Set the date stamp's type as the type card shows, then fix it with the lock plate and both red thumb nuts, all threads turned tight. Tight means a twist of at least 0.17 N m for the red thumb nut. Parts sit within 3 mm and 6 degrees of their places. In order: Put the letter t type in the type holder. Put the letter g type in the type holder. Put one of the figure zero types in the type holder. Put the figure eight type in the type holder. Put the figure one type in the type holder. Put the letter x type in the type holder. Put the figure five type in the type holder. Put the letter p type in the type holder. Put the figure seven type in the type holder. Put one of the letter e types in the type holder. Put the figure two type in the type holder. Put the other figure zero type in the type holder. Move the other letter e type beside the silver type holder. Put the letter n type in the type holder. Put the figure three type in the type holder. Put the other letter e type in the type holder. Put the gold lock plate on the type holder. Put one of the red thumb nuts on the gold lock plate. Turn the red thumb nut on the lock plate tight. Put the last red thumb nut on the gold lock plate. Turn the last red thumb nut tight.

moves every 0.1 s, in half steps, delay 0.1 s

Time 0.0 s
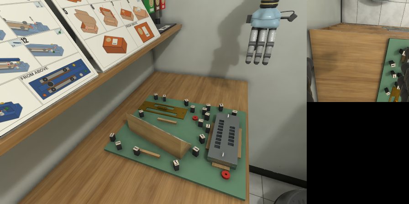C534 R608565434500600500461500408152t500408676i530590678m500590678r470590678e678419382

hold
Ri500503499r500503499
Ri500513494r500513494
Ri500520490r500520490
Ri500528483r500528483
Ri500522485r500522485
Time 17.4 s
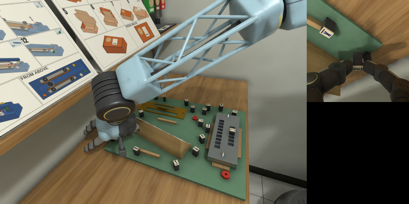C534 R461602355479587545403488478013t500480675i530607671m500517677r470608670e581499325

R564424498467560526500i500502499r500497502
R576434500461572528500r500495503
R586446499455584527500
R593468499452594527500r500498501e559398533
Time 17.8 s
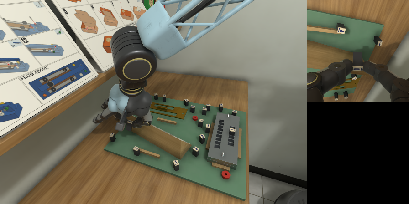C534 R477586354479593530412468535013t500480675i530606671m500517677r470601674e593467329

R597486498452598522500
R596498496451598518500r500499500
R596500496450600514500
R596500496451600508500
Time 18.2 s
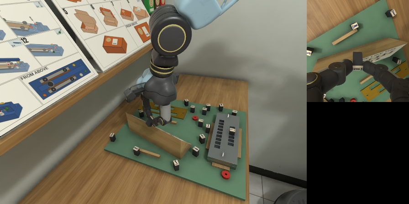C534 R494584354479597515454477586013t500480675i530607671m500517677r470600674e602453334

R597500498450600504500r500497501
R594500498450600498500
R596502499451602492500r500497501
R596502496452600487500
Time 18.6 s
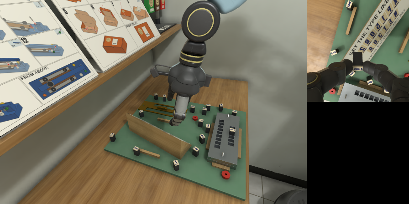C534 R516584353481598493532513594013t500480675i530607671m500517677r470596676e615440341

R596502496451600482500
R596506496451598480500
R594516498452598474500e532484548
R593536496453596468500
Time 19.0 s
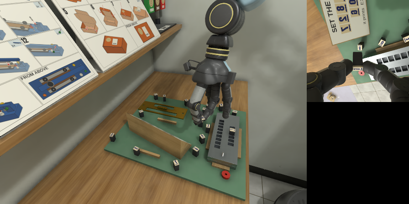C534 R533585352481595476581529550013t500480675i530607671m500517677r470595676e621434347

R592554497452594464500
R589572497455586462500
R580576499459576463500
R560562499470556471500
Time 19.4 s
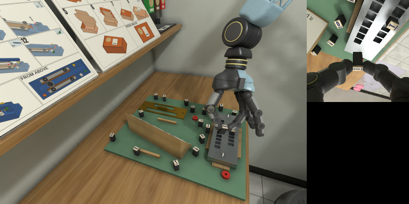C534 R552596351483589458598511483013t500480675i530607671m500517677r470595676e623436357

R537538499481534479500
R519516498493516491500
R506506498498504497500
hold
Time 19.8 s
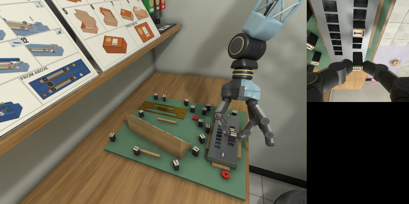C534 R559603350483586451592496460013t500480675i530607671m500517677r470595676e621441363

hold
hold
R498502501502500499500
R498506504
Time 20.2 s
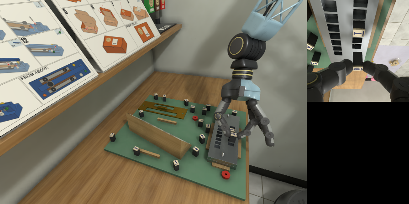C534 R559603350483586451592496461013t500480675i530607671m500517677r470595676e620442363

R498510501
R500512500
R500510500
R500510500
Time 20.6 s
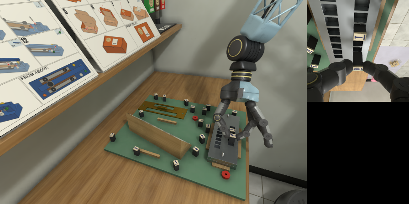C534 R559605351484586452592495461013t500480675i530607671m500517677r470595676e619443364

R500512500
R500512500
R501512502
R501510502
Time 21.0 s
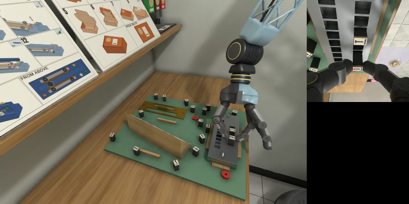C534 R558607351484586452592495461013t500480675i530607671m500517677r470595676e618444364

R502510499
R500510500
R500512500
R500510500
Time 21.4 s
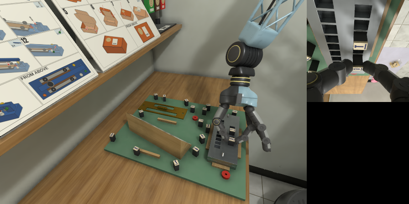C534 R559610351484586452592495461013t500480675i530607671m500517677r470595676e617446366

hold
R500502500
hold
hold
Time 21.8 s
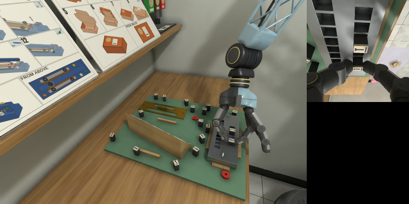C534 R559611351484586452592495461013t500480675i530607671m500517677r470595676e617447366

Rt500505499m500492498r500499500
Rt500502499i500501500m500497499r500499500
Rt500499500m500501500r500501500
R500500500r500501500
Rt500499500
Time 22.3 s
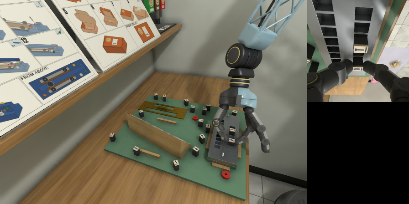C534 R559611351484586452592495461016t500479675i530607671m500519678r470596676e617447366

Rt500499500i500499501m500501500
Rt500497500i500500501m500502500
Rm500503500
Ri500501500r500502499
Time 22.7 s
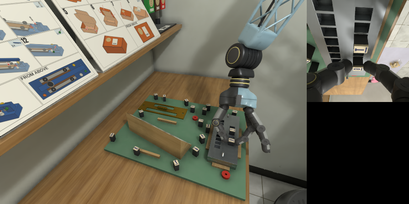C534 R559611351484586452592495461019t500478675i530607671m500520678r470596676e617447366

Rt500499500m500501500
R502498499
R502488499
R502476503502500499500i500506496r500508496
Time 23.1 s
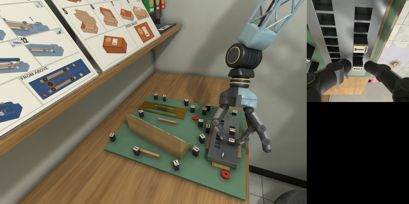C534 R559610351484586452592495461022t500477675i530607671m500521678r470597675e617447366

R507468515505500496500t500499500i500511492m500501500r500516491
R516468533509502493500i500512491r500519488
R531478562520506487500i500510492r500516489
R546490591529510482500i500507494m500501500r500512491
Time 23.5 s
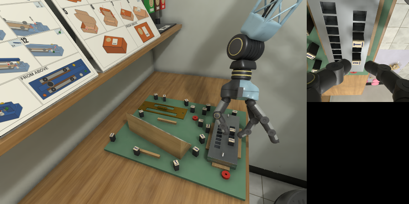C534 R562604358487590458591494459023t500476675i530619662m500522678r470616664e620441360

R553496611537512479500t500499500i500505496r500508493
R556500618538512478500i500503497r500505496
R556504614540512479500
R551510605536510482500i500501499
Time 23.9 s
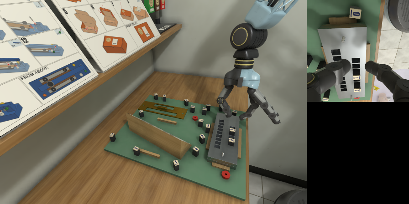C534 R572604378496598479587493451024t500475675i530623659m500523678r470624657e619438352

R539512579529508485500i500504496
R525512552520506490500
R511508524
R503504508506500498500i500503497
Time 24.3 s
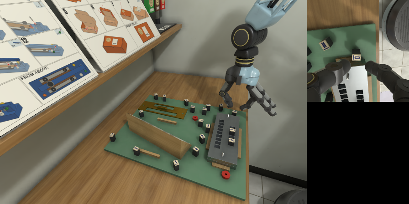C534 R579606393504600496583494445025t500475675i530622660m500523678r470624657e615441345

hold
hold
R499512498
R497526500500498500500i500503497
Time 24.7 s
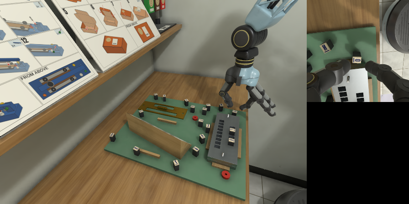C534 R579607393504600497583495445025t500475675i530621660m500523678r470624657e613442343

R497532500
R498528501
R501520502i500503497
R500514500
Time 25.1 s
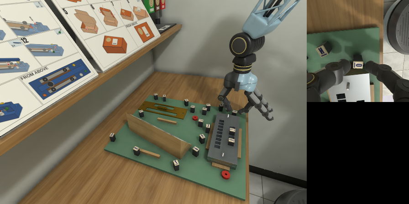C534 R579613393504600497584495446025t500475675i530620661m500523678r470624657e611445345

R500508500
Ri500503497
hold
Ri500503497
Rt500501500i500507494m500499500
Rt500504500m500496500
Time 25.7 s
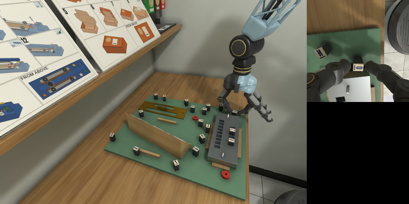C534 R579614393504600497584495446025t500475675i530617663m500523678r470624657e610446346

hold
Rm500496500
Rt500504500m500495500
hold
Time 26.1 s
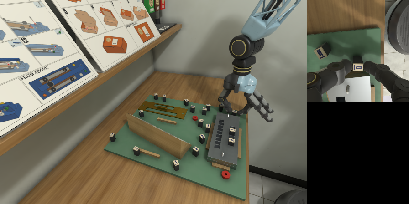C534 R579614393504600497584495446016t500479675i530625657m500518678r470624657e610446346

Rt500499500m500499500
Rt500502499i500499501m500495498r500499501
Rt500505498i500495504m500491496r500496504
Rt500507498i500491508m500489496r500491507
R500498500r500491507
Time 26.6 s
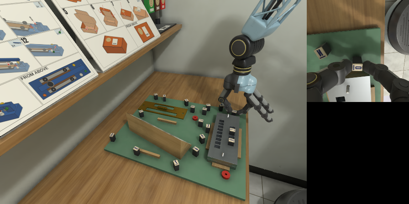C534 R579614393504600497584495446015t500479675i530623658m500517678r470623658e610446346

R500486500500498500500t500507498i500492506r500492506
R499470498500496500500i500492506r500492506e518478494
R497444492500484500500i500492506m500490496r500492505
R493426485500466503500i500492505r500492505
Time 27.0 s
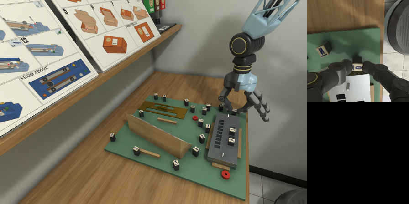C534 R579611393504600497585495447013t500480675i530613667m500517678r470613667e612444345

R489434473498438504500i500496502r500492505
R486458463498416504500r500492505
R481482459498400501500i500496502
R477494454500394503500i500494503
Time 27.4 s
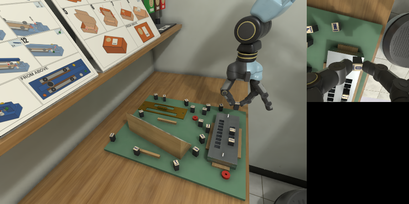C534 R576599387502600498600497493013t500480675i530606671m500516678r470602674e622433343

R479500453498392504500i500493504r500499500
R480500455498392504500e521488530
R480500455498392504500i500495502r500499500e519492531
R479500453500392503500i500497501r500497501e515494526
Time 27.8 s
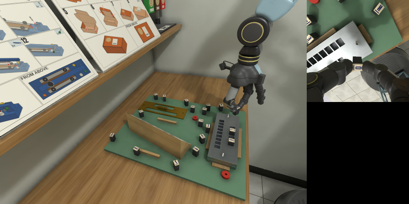C534 R572598379501600500582499557013t500480675i530600674m500516678r470599675e624432346

R479500453500392503500
R479500453500390503500i500498501r500497501
R480500455502390503500
R480500455502392503500
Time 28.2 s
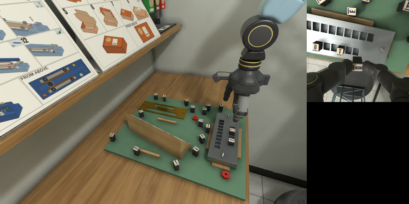C534 R567598368499600500508500600013t500480675i530596676m500516678r470596676e627431351

R479500453501392502500
R480502455503394500500
R480504458504398502500e498510524
R482508461503408500500
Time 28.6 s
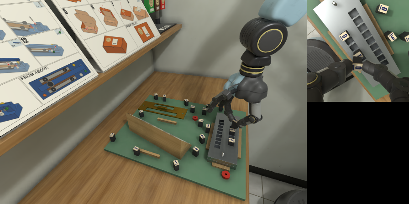C534 R564599360497600501444497583013t500480675i530595676m500516678r470595676e627432354

R486510473501432502500
R492510483500458500500
R497504490500480500500
hold
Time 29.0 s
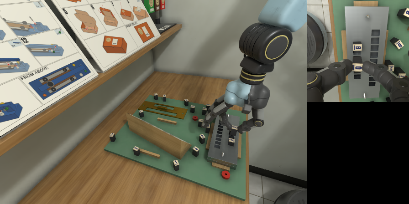C534 R560600353496600502409496542013t500480675i530595676m500516678r470595676e626434358

hold
hold
R500502500
R497506500
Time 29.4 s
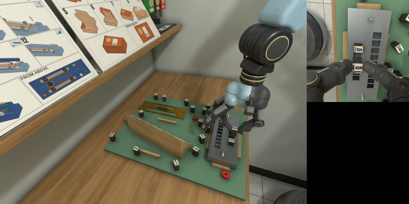C534 R560600353496600502409496541013t500480675i530595676m500516678r470595676e626434358

R494508499498500501500
R497510500
R500510500
R502512499
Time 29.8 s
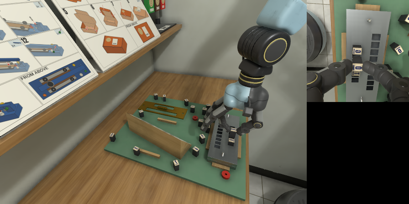C534 R560602353495600501409495541013t500480675i530595676m500516678r470595676e625435359

R500510500
R501510502
R500510500
R500510500
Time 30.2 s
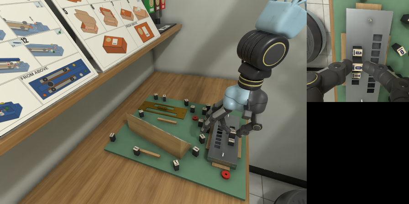C534 R560604353495600501409495541013t500480675i530595676m500516678r470595676e624436359

R500510500
R500510500
R500510500
R500510500
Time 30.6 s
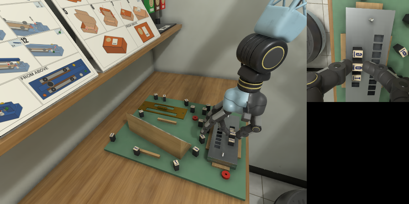C534 R560606353495600501409495541013t500480675i530595676m500516678r470595676e622438359

R500510500
R500510500
R500510500
R500510500
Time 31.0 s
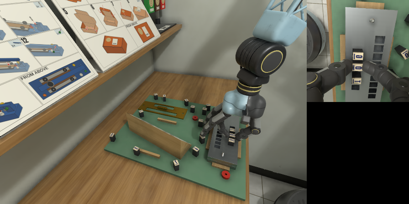C534 R560609353495600501409495541013t500480675i530595676m500516678r470595676e621439359

R500508500
hold
hold
hold
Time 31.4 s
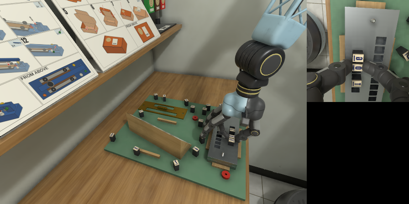C534 R560610353495600501409495541013t500480675i530595676m500516677r470595676e620440358

Rt500505498m500493498
Rt500502499m500498499
Rt500499500m500501500
hold
Rt500499500
Rt500499500m500501500
R500498500t500498500
R500486500
R497470500501498502500
R488448497505484504500i500515492m500502500r500514492
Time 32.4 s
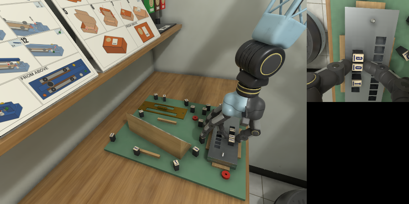C534 R560608353495600501409495541019t500477675i530595676m500519678r470595676e621438358

R474436492511468507500i500519489r500517491
R451448485517446509500i500519489r500517490
R431470480521428511500i500516489r500515490
R417488478523414507500i500511491r500513490e478514479
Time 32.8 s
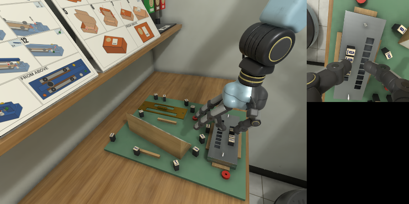C534 R553598351488599507402487514021t500477675i530615665m500521678r470612667e624433352

R414498478525410503500i500507494r500510492e469526493
R416508479523412497500i500505496e462538507
R421518480519418495500e457546516
R438534485514436495500e457550516
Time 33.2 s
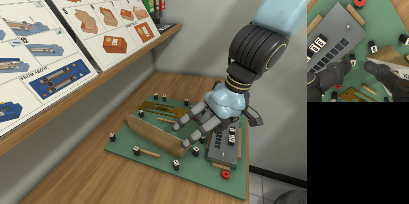C534 R535598347481597513413490451021t500477675i530623659m500521678r470624658e617441353

R460544491509456495500r500501499e459548509
R481542495506478498500e470536500
R493528498
R500514500
